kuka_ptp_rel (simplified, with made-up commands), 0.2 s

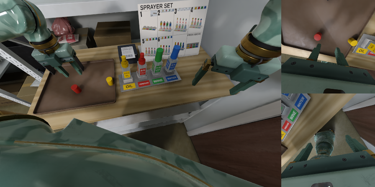R joints 120 43 -95 122 -107 109 -137, 397 -156 201, -1 0 -100, 0 -100 0, 110. L joints 107 93 -90 131 134 -116 108, 337 400 140, 0 -2 -100, 52 -85 2, 47. Torso joints 280. Base. Head 18 60. Camera 153 21 458, 48 15 -87, 31 -95 0

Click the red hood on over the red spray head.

R: PTP_REL {A1 -0.01, A2 -0.02, A3 -0.02, A4 -0.06, A5 -0.01, A6 -0.01, A7 -0.04}
L: PTP_REL {A1 -3.27, A2 6.48, A3 -4.32, A4 -0.07, A5 -9.22, A6 8.03, A7 -10.90}
